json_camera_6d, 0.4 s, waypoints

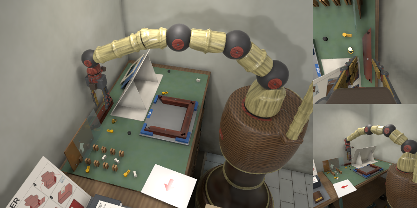R -287 -6 1363, 4 72 69, -96 -16 23, 50. Base. Camera 1035, -3 -72 -69
{"arm": {"position": [-0.287, -0.006, 1.363], "rotation": [-0.277, 0.670, -0.689, -0.960, -0.165, 0.226], "gripper": 0.050}, "base": [0.000, 0.000, 0.000]}

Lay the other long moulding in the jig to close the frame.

{"arm": {"position": [-0.297, 0.009, 1.394], "rotation": [-0.277, 0.669, -0.690, -0.960, -0.172, 0.219], "gripper": 0.050}, "base": [0.000, 0.000, 0.000]}
